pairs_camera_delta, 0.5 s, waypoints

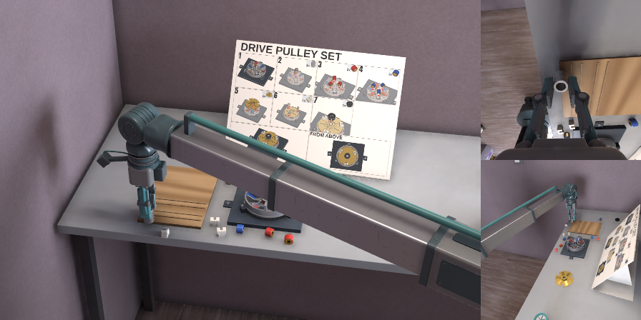R -210 108 1814, 1 82 58, 20 -57 80, 23. Base. Camera 1185, 0 -82 -58

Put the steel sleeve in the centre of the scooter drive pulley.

position x=+3 y=-13 z=-9 rotation rx=+0.0 ry=-0.2 rz=-0.1 grip=-23 | base forward=+0 left=+0 turn_left=+0.0
